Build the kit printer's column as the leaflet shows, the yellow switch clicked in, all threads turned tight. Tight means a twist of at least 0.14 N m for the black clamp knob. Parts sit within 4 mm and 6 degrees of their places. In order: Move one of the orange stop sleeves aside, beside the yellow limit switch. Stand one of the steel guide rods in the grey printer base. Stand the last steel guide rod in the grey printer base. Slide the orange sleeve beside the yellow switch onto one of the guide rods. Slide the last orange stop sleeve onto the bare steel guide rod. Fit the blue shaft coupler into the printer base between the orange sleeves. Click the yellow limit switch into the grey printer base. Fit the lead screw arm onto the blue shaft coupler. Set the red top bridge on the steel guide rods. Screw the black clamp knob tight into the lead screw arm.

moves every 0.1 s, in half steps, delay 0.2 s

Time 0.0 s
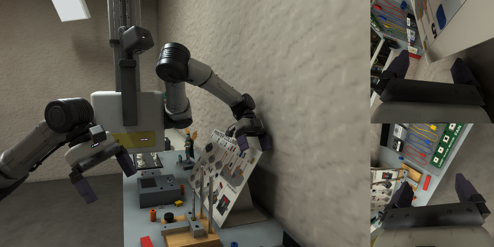C511 R463558366551585485441522422094e376566395 L565562448516581444588513545094e492487442

hold
R500498500 L500498500
R500492500e500492500 L500492500e500492500
R500484500e500484500 L500484500e500484500
R500476500e500476500 L500478500e500476500
R500470500e500470500 L500472500e502470499
R500464500e500462500 L500464500e502462499
R500458500e500458500 L500456500e500458500
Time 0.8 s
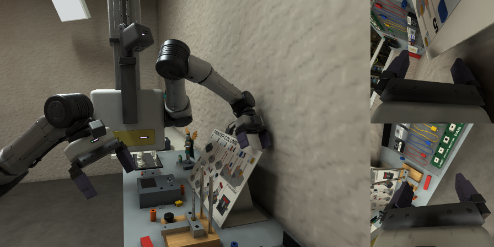C511 R463555366551585485441522422094e376562395 L565559448516581444588513545094e492484442

R500452500e502454499 L500450500e496456501
R500448500e502452499 L499448498e495454504
R500450500e502454499 L499452498e497454503
R500458500e500458500 L500458500e500458500
R500462500e500460500 L500460500e502460499
